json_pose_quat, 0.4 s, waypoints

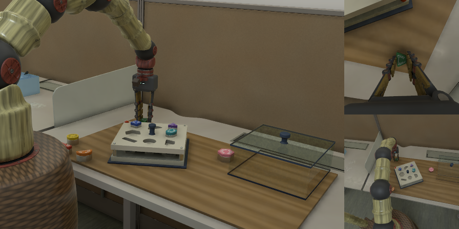R 683 414 44, 0 0 -100, -58 81 0, 28. Base. Camera -144 -891 564, 57 76 -31, 81 -58 4
{"arm": {"position": [0.683, 0.414, 0.044], "rotation": [0.001, -0.305, 0.952, 0.000], "gripper": 0.028}, "base": [0.000, 0.000, 0.000]}

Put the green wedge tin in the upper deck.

{"arm": {"position": [0.683, 0.412, 0.051], "rotation": [0.000, -0.300, 0.954, 0.000], "gripper": 0.022}}
